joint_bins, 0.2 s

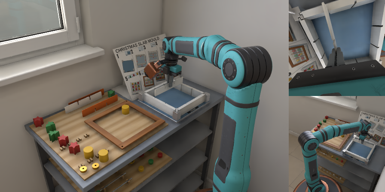R joints 50 1 106 0 74 -115, 448 -451 99, 1 0 -100, -91 41 0, 3. Camera 114 743 753, 32 -80 -51, -93 -38 1

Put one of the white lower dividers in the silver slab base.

127 128 129 126 126 128 0
